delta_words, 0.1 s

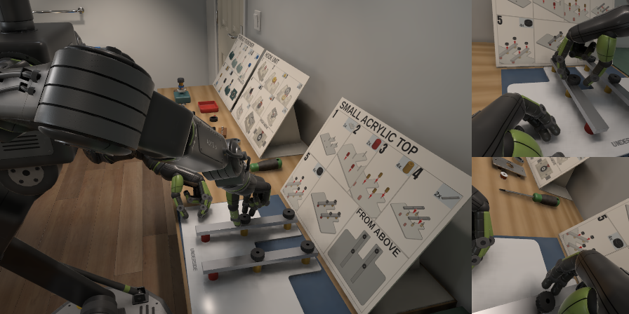R 16 480 626, 1 100 0, 51 -1 86, 32, tips 16 23 124, 24 70 125, 6 70 125, -10 40 66, -21 40 59. L -105 516 683, 16 70 -69, -98 0 -21, 20, tips 15 -29 124, 24 -64 125, 6 -65 125, -10 -40 67, -21 -39 60. Base. Camera 544, 0 47 88, 100 0 0

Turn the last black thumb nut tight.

R right 1 down 1 near 1 ccw 8 open 1t500500500i501500500m500499500r500500500l500500499 L down 6 away 1 tipleft 1 open 4t500500500i500500500m499493503r500500499l500500500 B500500500
